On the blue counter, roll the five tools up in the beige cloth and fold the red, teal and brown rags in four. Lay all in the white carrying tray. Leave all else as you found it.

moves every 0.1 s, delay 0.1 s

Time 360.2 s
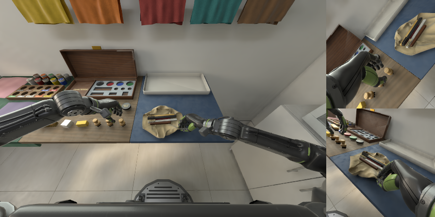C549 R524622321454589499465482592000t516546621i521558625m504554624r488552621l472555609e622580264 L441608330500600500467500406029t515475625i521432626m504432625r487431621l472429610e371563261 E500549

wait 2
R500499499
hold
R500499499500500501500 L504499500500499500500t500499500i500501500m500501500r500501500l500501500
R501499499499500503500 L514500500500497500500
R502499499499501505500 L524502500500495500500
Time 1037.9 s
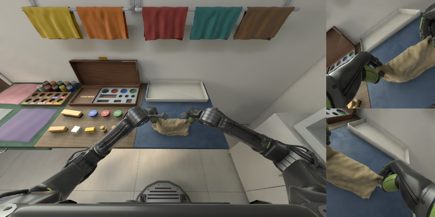C549 R537634341486599502501498600000t516544621i520559625m504558624r488555622l472557609e607596273 L488629340515599503491505401000t516458622i521442625m504445624r487448621l473446609e420616274 E500549

R499494506 L499494507e500495507
R499495505 L499495505e501497505
R500496503 L500496503e501498504
R500497501 L500497501
L500498500
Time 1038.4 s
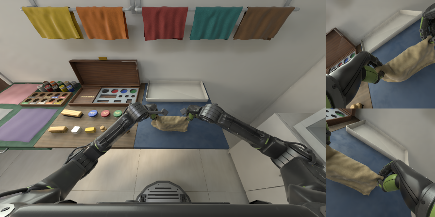C549 R537632344486599502501498600000t516544621i520559625m504558624r488555622l472557609e606595275 L488627343515599503491505401000t516458622i521442625m504445624r487448621l473446609e420614277 E500549

hold
hold
hold
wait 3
B506501500
B517503499
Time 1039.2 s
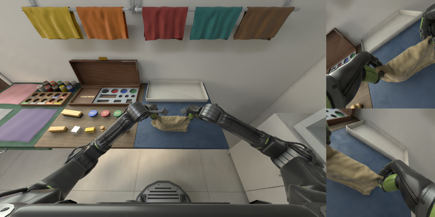C549 R537632344486599502501498600000t516544621i520559625m504558624r488555622l472557609e606595275 L488627343515599503491505401000t516458622i521442625m504445624r487448621l473446609e420613277 E500549

B530505498
B540506498
B547507498
B549507498
B548507498
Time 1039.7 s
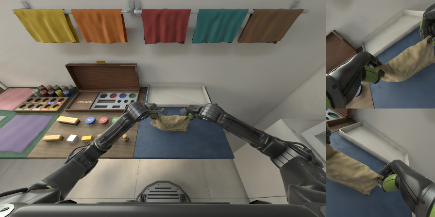C549 R537632344486599502501498600000t516544621i520559625m504558624r488555622l472557609e606595276 L488627344515599503491505401000t516458622i521442625m504445624r487448621l473446609e420613278 E500549

B541506498
R500497496 B532505498
B520503499
hold
hold
